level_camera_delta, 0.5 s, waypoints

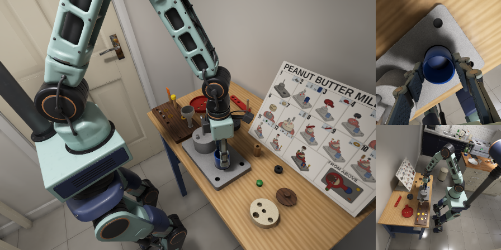R 28 565 459, 0 100 0, 10 0 -99, 51. Base. Camera 640, -11 67 74, 99 16 0

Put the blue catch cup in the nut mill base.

R500506500500500500495 B500500500
